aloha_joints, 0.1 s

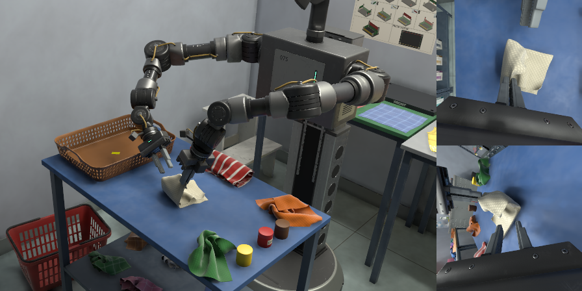R joints 80 49 -107 89 -20 27 -65, 582 -195 60, 16 81 -57, 48 -57 -67, 27. L joints 96 0 -113 68 -48 13 61, 622 -56 90, 13 -36 -92, -95 21 -21, 4. Torso joints 704. Base. Camera 1591 918 947, -67 -58 -47, -68 73 7
[1.678, -0.008, -1.969, 1.187, -0.836, 0.234, 1.061, 0.04, 1.390, 0.847, -1.862, 1.553, -0.341, 0.466, -1.136, 0.24, 0.704, 0.000, 0.000, 0.000]

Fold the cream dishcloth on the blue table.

[1.678, -0.011, -1.970, 1.180, -0.836, 0.239, 1.058, 0.00, 1.372, 0.813, -1.882, 1.487, -0.294, 0.541, -1.281, 0.24, 0.704, 0.000, 0.000, 0.000]
